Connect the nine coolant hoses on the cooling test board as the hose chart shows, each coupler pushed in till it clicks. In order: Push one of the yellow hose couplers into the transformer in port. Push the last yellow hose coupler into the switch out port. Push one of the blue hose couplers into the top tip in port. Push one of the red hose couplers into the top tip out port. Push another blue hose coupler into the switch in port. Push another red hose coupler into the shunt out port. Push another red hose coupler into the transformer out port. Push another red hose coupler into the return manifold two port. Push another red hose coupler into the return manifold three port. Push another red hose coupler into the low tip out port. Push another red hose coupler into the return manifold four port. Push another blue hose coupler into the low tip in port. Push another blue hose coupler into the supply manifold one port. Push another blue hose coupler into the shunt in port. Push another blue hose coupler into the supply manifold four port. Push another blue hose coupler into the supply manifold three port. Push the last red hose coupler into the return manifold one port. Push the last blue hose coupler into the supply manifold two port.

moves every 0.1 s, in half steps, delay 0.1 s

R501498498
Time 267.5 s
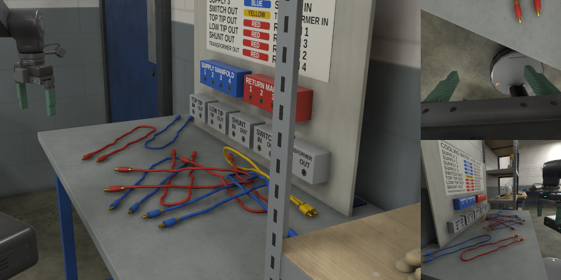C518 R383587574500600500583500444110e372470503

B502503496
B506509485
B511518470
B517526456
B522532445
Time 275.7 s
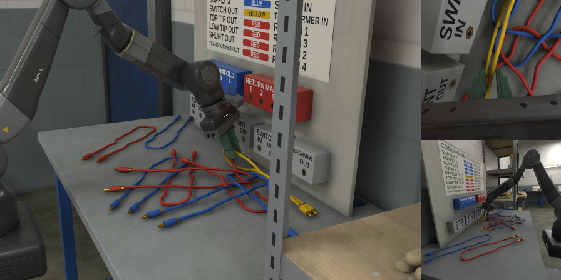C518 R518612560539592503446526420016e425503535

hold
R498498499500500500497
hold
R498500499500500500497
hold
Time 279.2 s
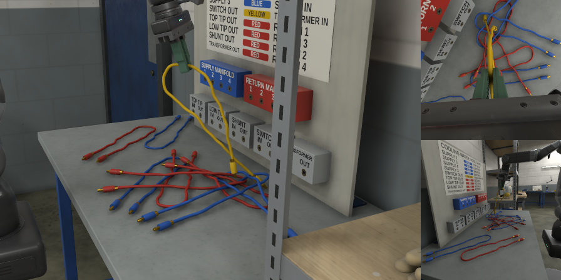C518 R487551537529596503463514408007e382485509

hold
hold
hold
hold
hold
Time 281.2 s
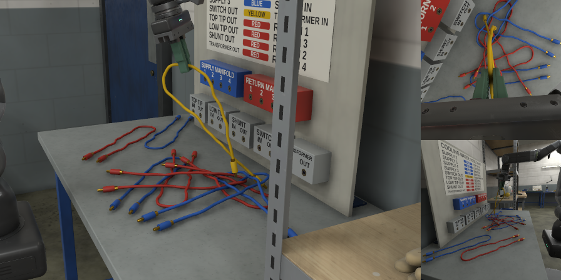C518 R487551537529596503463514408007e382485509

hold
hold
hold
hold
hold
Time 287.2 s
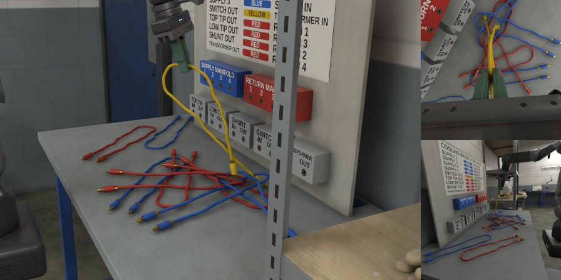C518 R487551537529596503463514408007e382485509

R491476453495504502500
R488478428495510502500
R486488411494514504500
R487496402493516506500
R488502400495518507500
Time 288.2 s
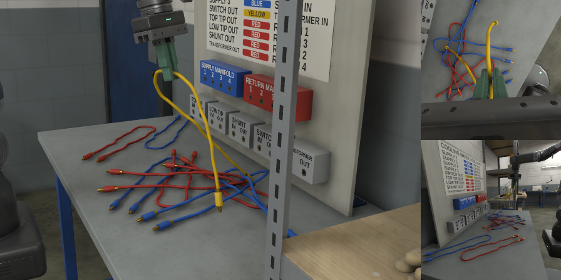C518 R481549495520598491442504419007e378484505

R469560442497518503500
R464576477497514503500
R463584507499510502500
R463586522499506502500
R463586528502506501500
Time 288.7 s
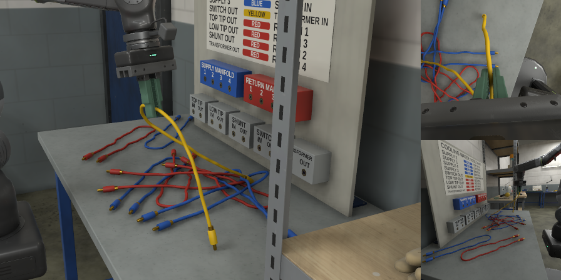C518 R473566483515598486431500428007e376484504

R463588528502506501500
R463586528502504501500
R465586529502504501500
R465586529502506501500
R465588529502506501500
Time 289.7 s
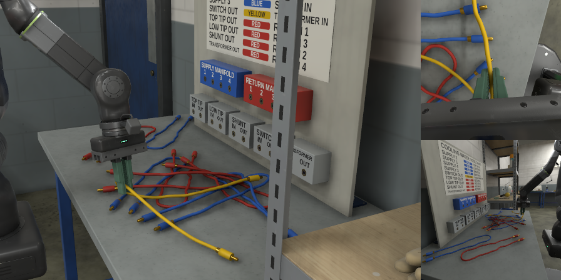C518 R454613498512598486424500435007e388486508

R489520506
hold
R500500500502500501500
hold
hold
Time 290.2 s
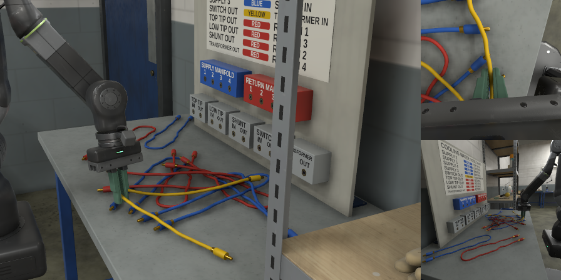C518 R452618500511598487424500435007e392486509

hold
hold
hold
hold
R498498499500500500529
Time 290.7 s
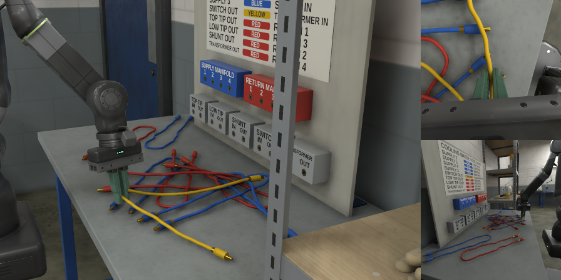C518 R452618500511599487424500435007e392486509

hold
hold
R499500502
hold
hold
hold
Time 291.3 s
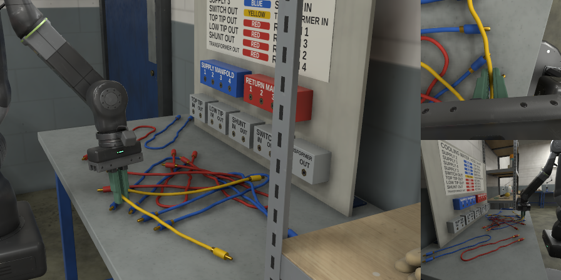C518 R452618500511599487424500435007e391486509

hold
hold
hold
R505498498
R522492494
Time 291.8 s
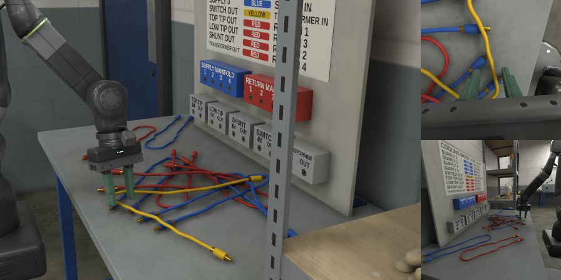C518 R452618500511599487424500435036e391486509

R531474493
R520444497
R507420505
R496412511
R492420510
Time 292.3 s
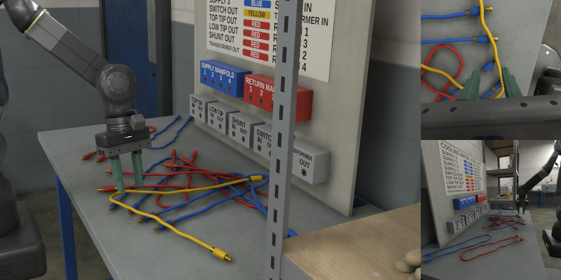C518 R457607499511599487424500435036e384485507

R493440508
R495464507
R497484503
R500496500
hold
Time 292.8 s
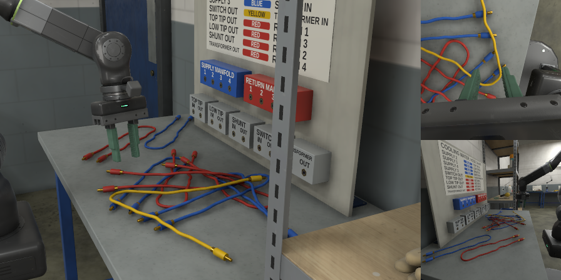C518 R456593501511599487424500435036e372484504

hold
hold
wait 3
R515488484498496499500
R529474464495492496500
R540460438494488493500
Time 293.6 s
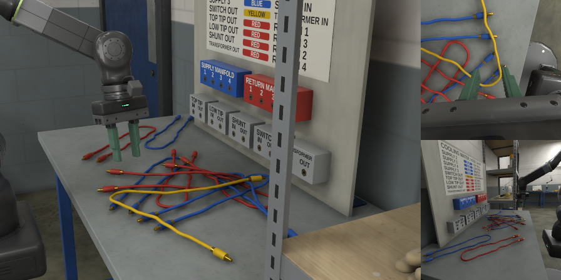C518 R457592500512598487425500434036e373484504

R538452416492484493500
R507462395492484493500
R481478385492484493500
R488492383491484490500
R509498392491484490500
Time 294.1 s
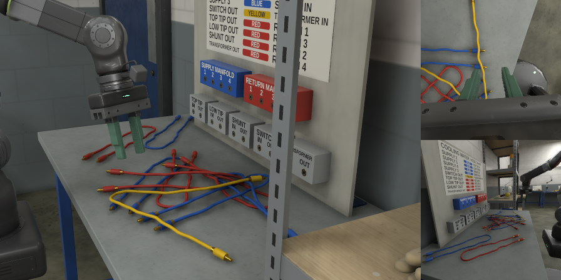C518 R462582475520597484435501424036e370484504

R521500414492486493500
R523500442493490495500
R514500471494494498500
hold
hold
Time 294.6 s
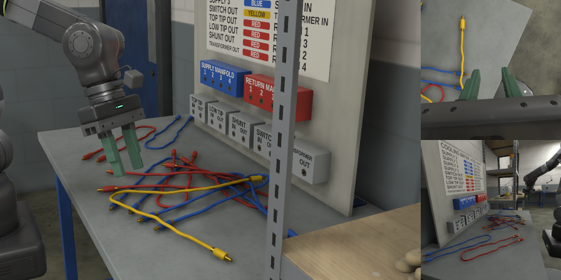C518 R466582455528594481444500417036e376484503

hold
hold
hold
R515500521501492498489
R534500546501484498500
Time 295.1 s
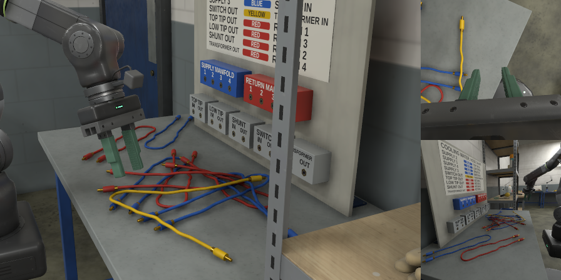C518 R466582455528594481444500417036e376484503

R552498570499474497500
R563498590497464497500
R566500604499456497500
R566500610501452496500
R563500613500450494500
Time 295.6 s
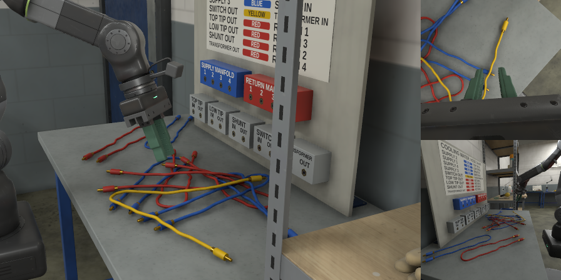C518 R482582478535593490473499404025e381485503

R560502614500450494500
R563510611502452494500
R570520605501456496500
R576534597501462496500
R579546589503470497500
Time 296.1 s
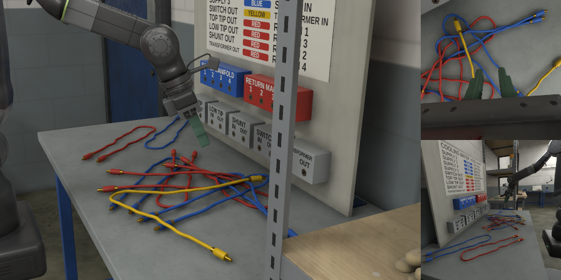C518 R501585508540592506517499401025e394487507

R582556580503476497500
R583562574501482496500
R577566567501484498500
R569566560501486498500
R551560540501492498500
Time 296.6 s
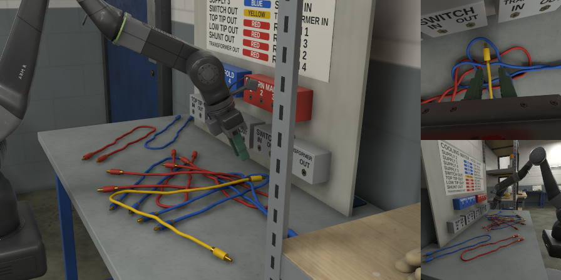C518 R523602529539591515536500407025e420496516

R529546520503496499500
R510524508
hold
hold
hold
hold
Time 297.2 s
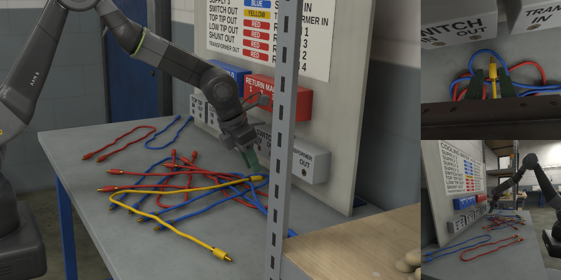C518 R529611533539591517539501408025e431503520

hold
R498498499
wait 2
R499512497499500504500
R500526496495500507500
R503530497
R504528501499500502500
R502520501
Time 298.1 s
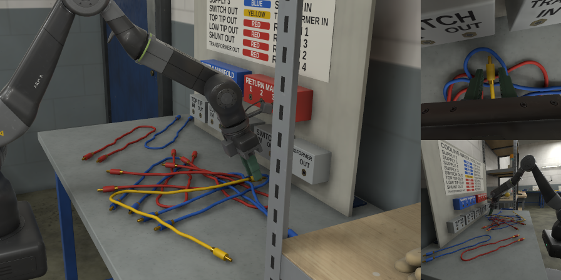C518 R529616532535592515539500408025e434505521

R500510500
hold
hold
hold
R497498501500500500475
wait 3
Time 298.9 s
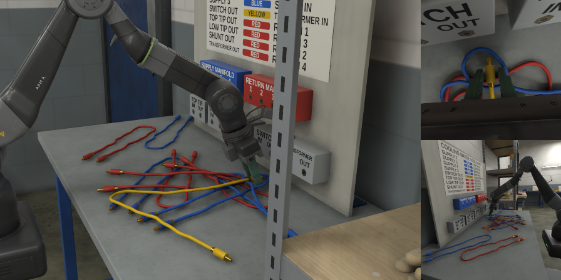C518 R530618533535592515539500408025e436507521

hold
hold
R497488497
R494468493
R493450476501496496500
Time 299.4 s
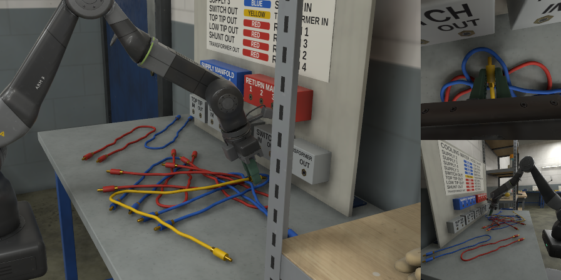C518 R530618532535592515539500408013e435507521

R495440448502492494500
R509446435502490494500
R531462439504490495500
R542484461502492494500
R540502490
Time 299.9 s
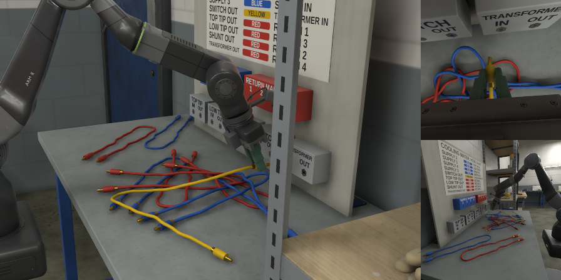C518 R532605520538590520545501411013e431502513

R529506509
R512502509
hold
hold
hold
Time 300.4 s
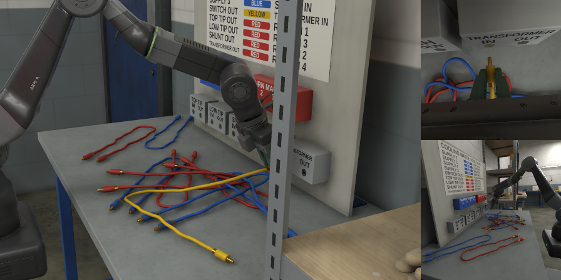C518 R539606519539590520547500412013e435505512

hold
R507498503
R515498506
R516500509
R515498510
R521498513
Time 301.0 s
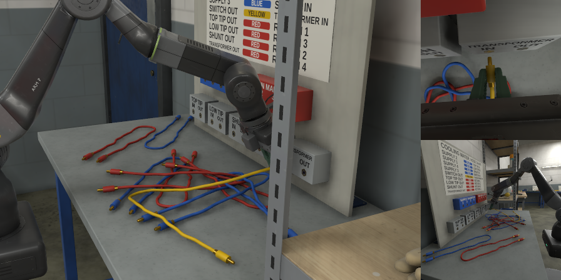C518 R541606520539590520547500412013e437507513

R525498514501498498500
R528498517503498497500
R529498518504500495500
R514498508501500496500
R498498499499500497500
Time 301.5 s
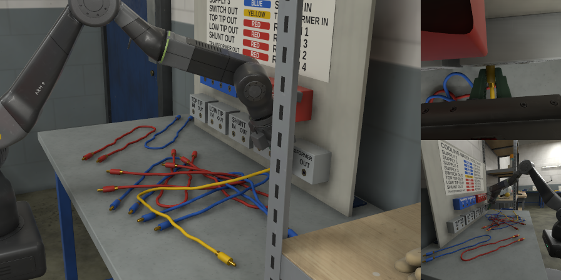C518 R546606522538590521547501412014e441510514

R496498499
hold
hold
hold
hold
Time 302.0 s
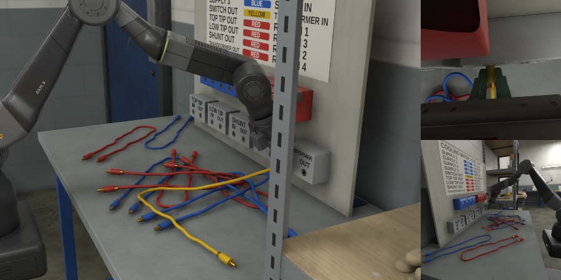C518 R546606522539590521547500412013e441510514

R497498501500500500512
hold
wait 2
R494496498
R487480490501502498500
R478466480501508498500
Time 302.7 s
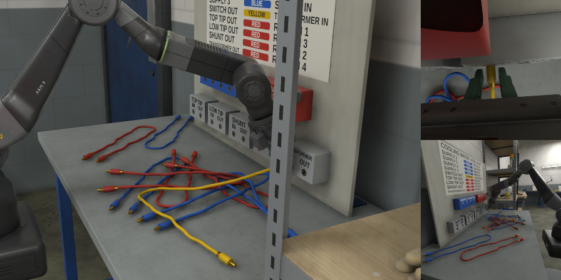C518 R546606522539590521547500412025e440509514

R464468451500524500500
R451480422499540502500
R447494406500552500500
R448508398500558500500
R449516396500560500500
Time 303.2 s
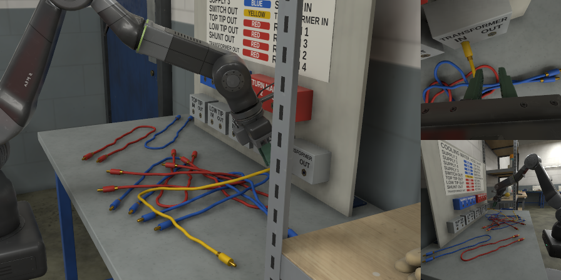C518 R535600506543590509520500402025e430501509

R449518396500560500500
R447518395499562502500
R447518395497562501500
R449518396498560499500
R449518396500560500500
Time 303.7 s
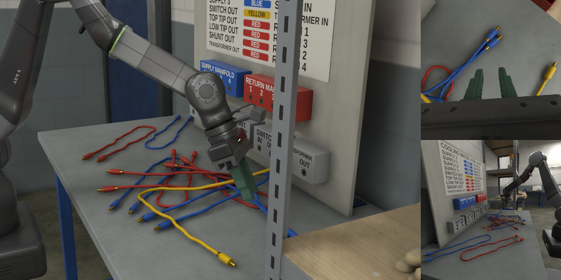C518 R521605477541590484463500407025e425498503

R451524401500558500500
R459528413497550501500
R475532438497534501500
R487532467500518500500
R494520487500508500500
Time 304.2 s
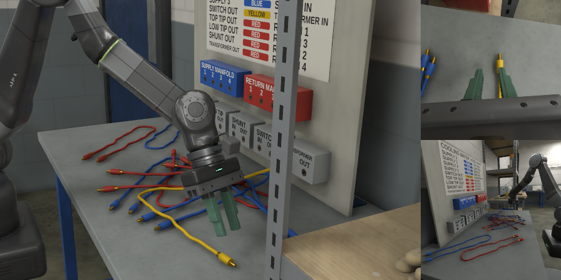C518 R510612453529590467424500434025e428500496

hold
R497498501
hold
hold
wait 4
R493510497
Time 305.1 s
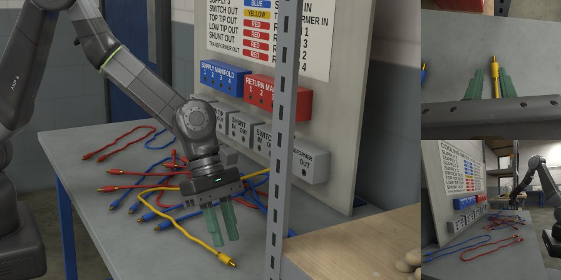C518 R510615451528590466422500437025e429501495

R490524492
R494530489
R499528493
R499520497
R500510500
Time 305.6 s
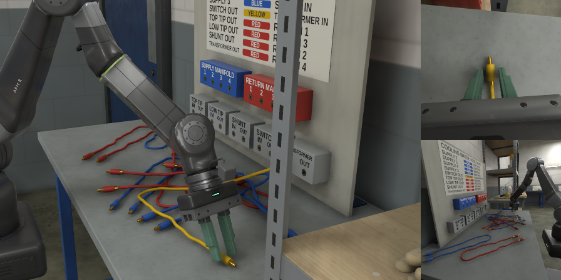C518 R509622449527590466422500437025e433504493

hold
R498500499
hold
hold
R497498501498502499475
hold
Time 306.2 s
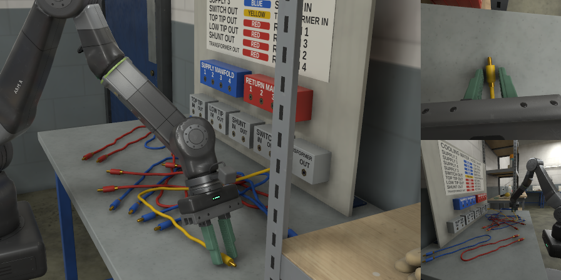C518 R509623449528590466422500437025e434505493

R499498502500500500500
hold
hold
hold
R497494503
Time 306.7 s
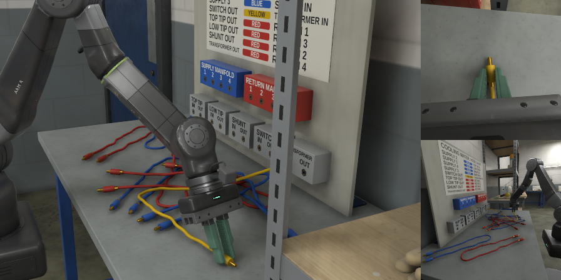C518 R509623449527590466422500438014e434505493

R494474509500498500500
R495450517500494500500
R498428542500482500500
R501420567500468500500
R503428589500456500500
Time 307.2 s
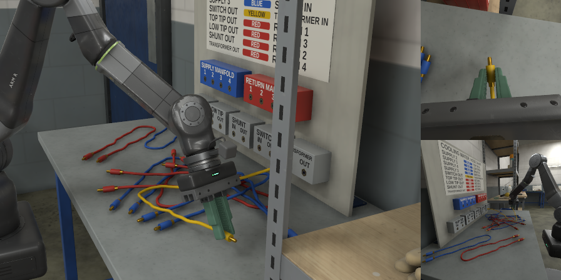C518 R509611456531590469429500430014e427500496

R504448605500448500500
R502468613500442500500
R498484618502438501500
R498492620502438501500
R498498620502438501500
